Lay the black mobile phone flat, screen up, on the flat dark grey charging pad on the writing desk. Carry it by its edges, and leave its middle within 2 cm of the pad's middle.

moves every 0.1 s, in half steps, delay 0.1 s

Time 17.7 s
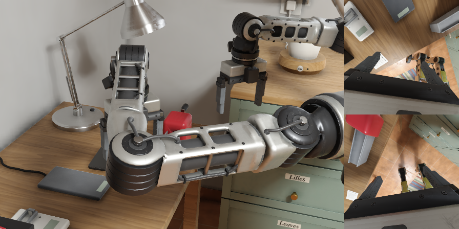C526 R552635545500600500589500546110e620590565 L485639490500600500588500547110e491603421

hold
L496502511500504500500
L489506530500508500500
L482512551500514500500
L474516569502520500500
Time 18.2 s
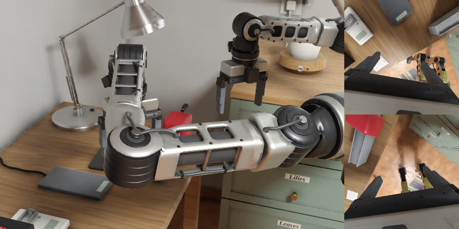C526 R552635545500600500589500546110e620590565 L483641497500600500591500541110e489600426

L470520582502526502500
L466524590502528502500
L464528595502530502500e490474589
L464530595502530500500
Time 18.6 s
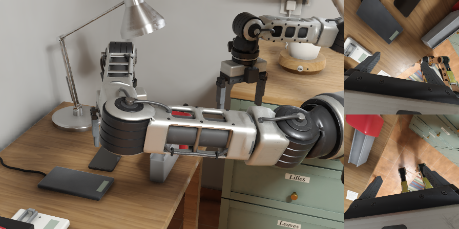C526 R552635545500600500589500546110e620590565 L476646516500600501598500521110e485594444

L464532595502530502500
L466538594504530501500
L466542590504532501500
L465546588502532502500
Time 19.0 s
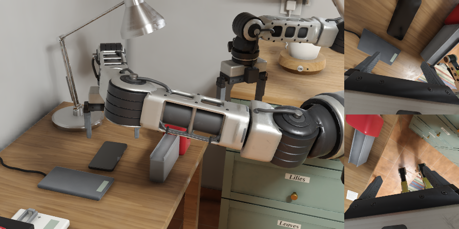C526 R552635545500600500589500546110e620590565 L468654536501600502600499498110e487595465

L472550579502528502500e525520595
L478552564502524500500
L481544546502516502500
L488536528502508502500
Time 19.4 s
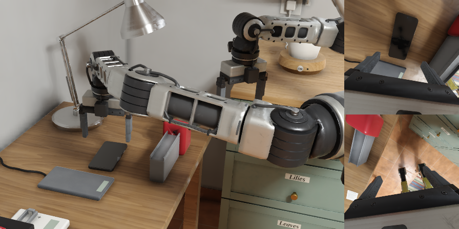C526 R552635545500600500589500546110e620590565 L463665550501600502598499480110e492601484

L494522515
L497510507
hold
hold
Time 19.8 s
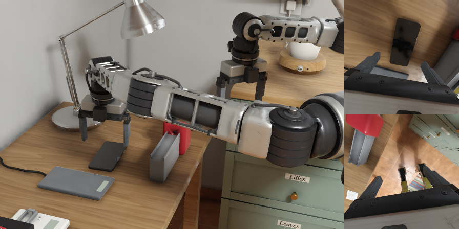C526 R552635545500600500589500546110e620590565 L462668552501600503598500479110e494603487

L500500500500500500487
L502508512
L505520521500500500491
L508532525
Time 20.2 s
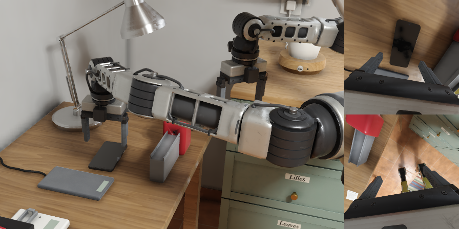C526 R552635545500600500589500546110e620590565 L463670555501600503598500479090e496604490

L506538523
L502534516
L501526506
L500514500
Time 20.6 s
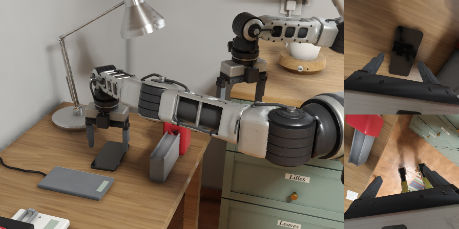C526 R552635545500600500589500546110e620590565 L464677558501600503598500479090e499609495

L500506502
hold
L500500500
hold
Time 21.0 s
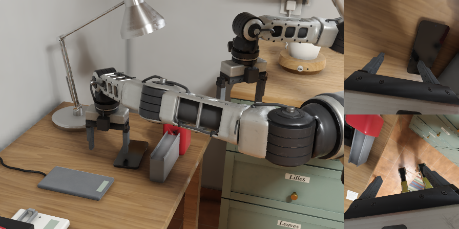C526 R552635545500600500589500546110e620590565 L464678558501600503598500479090e500610495

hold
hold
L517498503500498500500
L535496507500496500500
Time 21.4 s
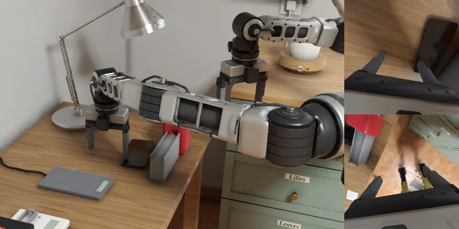C526 R552635545500600500589500546110e620590565 L465678558501600503598500480090e499609494

L550496510500494500500
L558496511500494500500e490478485
L561500513500494500500
L556500511500494500500
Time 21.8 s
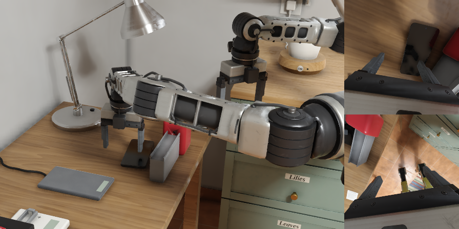C526 R552635545500600500589500546110e620590565 L477677561500600503599500484090e497606491

L546504509500496498500
L531504505
L517504503500498500500
hold
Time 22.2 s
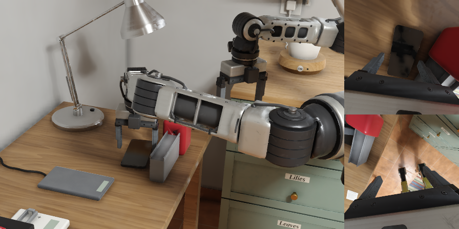C526 R552635545500600500589500546110e620590565 L485678562500600503599500487090e497605491

hold
hold
L500510502500502500500
L500520502500504500500
L500522502
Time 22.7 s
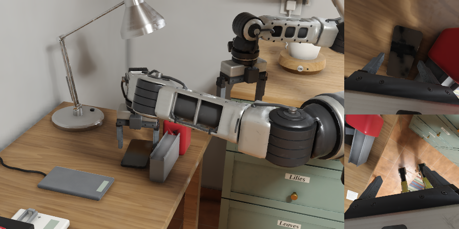C526 R552635545500600500589500546110e620590565 L485679562500600503599500486090e497606492

L500518500
L500512500
L498506500
hold
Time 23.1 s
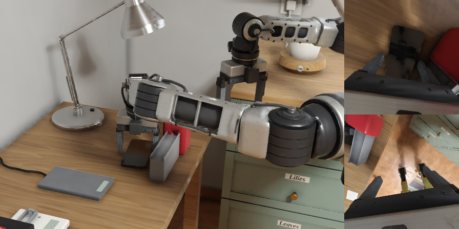C526 R552635545500600500589500546110e620590565 L485683562500600503599500485090e498608492

L500502500
L500502500500500500477
L500500500
hold
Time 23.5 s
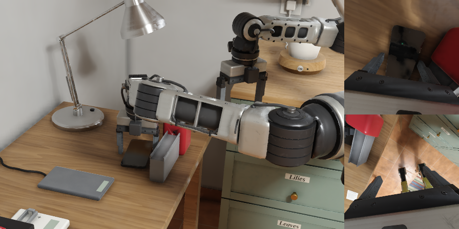C526 R552635545500600500589500546110e620590565 L485683563500600503599500485073e498608493

hold
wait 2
L500486500500500500492
L500474498
L495464497500492500500
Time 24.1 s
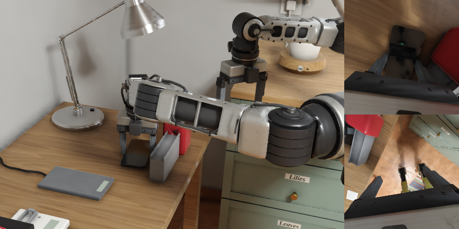C526 R552635545500600500589500546110e620590565 L485681562500600503599500485073e497607492

L491460493500484500500
L485462484500478498500
L478468477500472500500e486478478
L471476470500466500500e485476470
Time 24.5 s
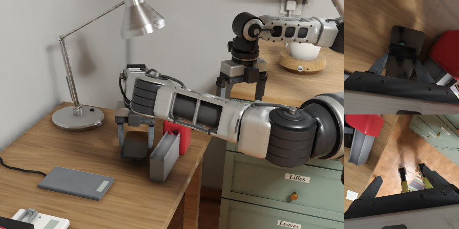C526 R552635545500600500589500546110e620590565 L482673560500600503600500499073e495602488

L466480465500464500500
L464486461500464500500
L464490461500464500500
L462494461500464500500
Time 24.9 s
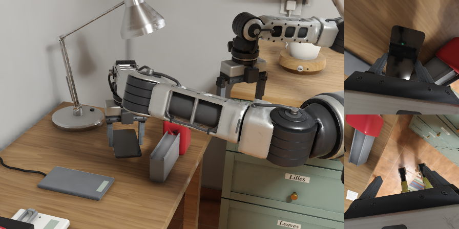C526 R552635545500600500589500546110e620590565 L474670552499600503597500526073e491600481

L462494461500464500500
L462496461500464500500
L462496461500464500500
L461498459500464500500
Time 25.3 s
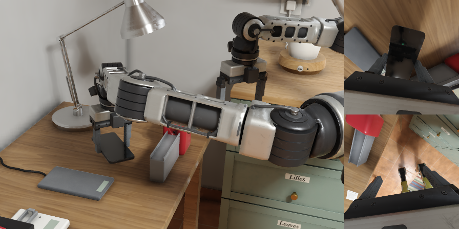C526 R552635545500600500589500546110e620590565 L466669544498600503586500552073e488600474

L461498459500462500500e492494475
L462500461500462500500e494494477
L462500461500464500500e494498477
L464502461500464500500
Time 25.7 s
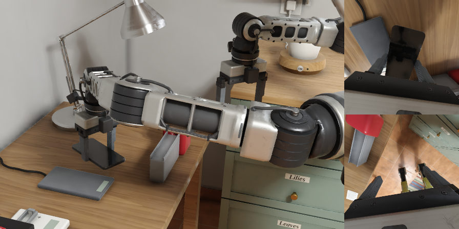C526 R552635545500600500589500546110e620590565 L457669535497600503567500574073e487599468

L464504461498464500500
L466506463498466500500
L466508467500468500500
L474512474500474500500
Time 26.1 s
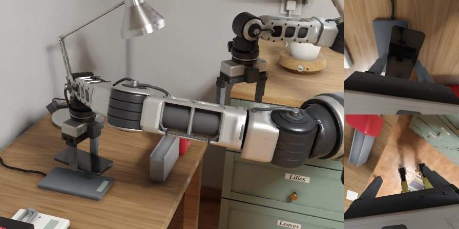C526 R552635545500600500589500546110e620590565 L449670527497600501545500589073e486600464

L481516481500478500500
L490518487500484500500
L495518493500488502500
L498510498
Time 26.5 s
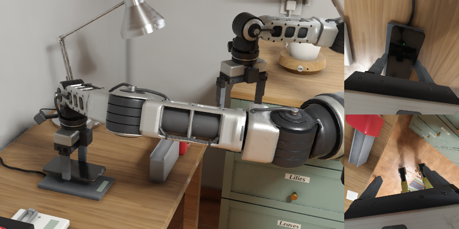C526 R552635545500600500589500546110e620590565 L446674523497600501531500595073e486602463

hold
L500498500
hold
L500500500
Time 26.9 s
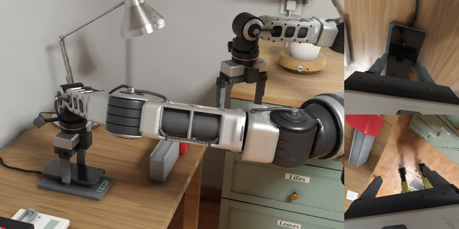C526 R552635545500600500589500546110e620590565 L445675523496600501530500595073e486602463

L500506500
L500512500
L500514500
L500512500
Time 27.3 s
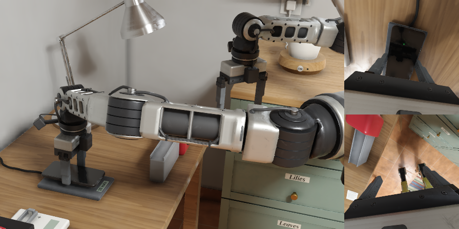C526 R552635545500600500589500546110e620590565 L445677523496600501530500595073e486604464

L502512500
L500510500
L500506500
L500504502
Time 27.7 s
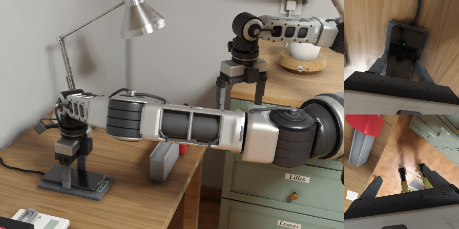C526 R552635545500600500589500546110e620590565 L445680522496600501530500595073e486605464

hold
hold
hold
L500502498500500500517
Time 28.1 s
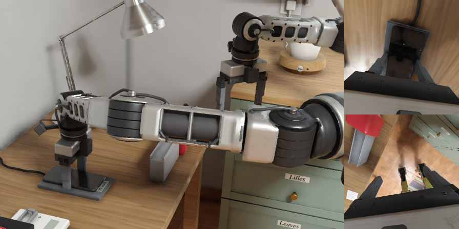C526 R552635545500600500589500546110e620590565 L446680523497600501530500595073e486605464

hold
hold
hold
L500494500
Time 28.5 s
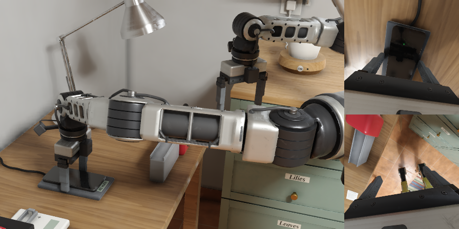C526 R552635545500600500589500546110e620590565 L445680523497600501530500595090e486605464

L500480500
L500464500e499482494
L500452502e499474496
L504442499
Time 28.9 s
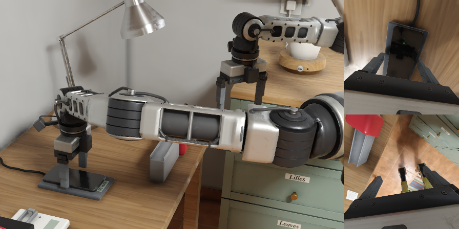C526 R552635545500600500589500546110e620589565 L445675523496600501530500595090e486601463

L510432496
L517432493
L525444492
L529460493
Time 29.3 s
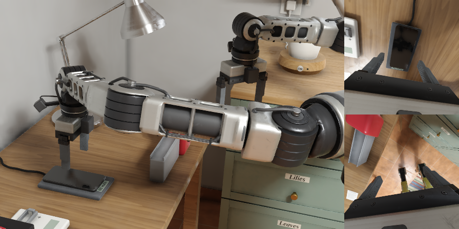C526 R552635545500600500589500546110e620590565 L448660522496600501530500595090e485596458

L527474492
L521484493
hold
hold
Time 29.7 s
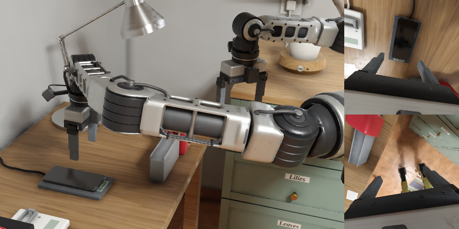C526 R552635545500600500589500546110e620590565 L454655520496600501530500595090e485595454

hold
hold
hold
hold
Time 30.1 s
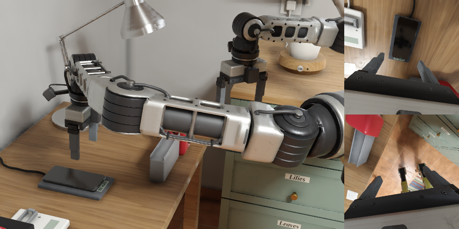C526 R552635545500600500589500546110e620590565 L453655520496600501530500595090e485595454

hold
hold
hold
hold
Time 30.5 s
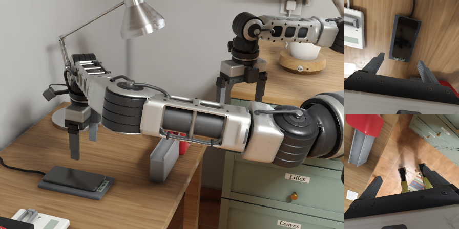C526 R552635545500600500589500546110e620590565 L453655520496600501530500595090e485595454

hold
hold
hold
hold
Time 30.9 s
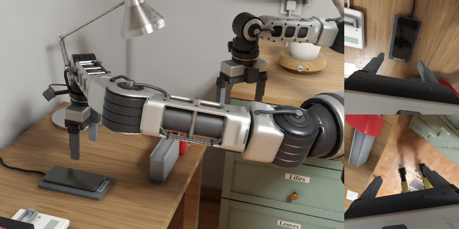C526 R552635545500600500589500546110e620590565 L453655520496600501530500595090e485595454

hold
hold
hold
hold
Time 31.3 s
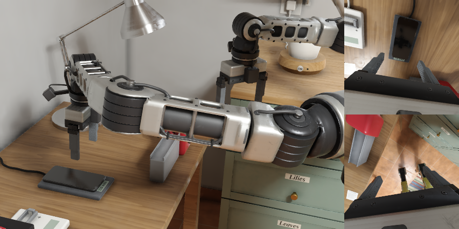C526 R552635545500600500589500546110e620590565 L453655520496600501530500595090e485595454

done
